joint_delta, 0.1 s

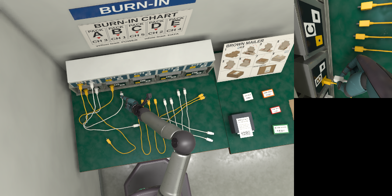R joints 23 65 34 93 6 -1 105, 674 117 82, 66 71 -24, -2 -31 -95, 2, tips 15 34 124, 16 57 125, 7 45 63, -11 43 56, -22 42 50. Torso joints 696. Base. Camera 363 34 1581, 18 -4 -98, -17 -99 0

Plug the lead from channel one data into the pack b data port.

R641655656438436562424498t501514496i502486495m500500501r500500500l500500501 B500500500
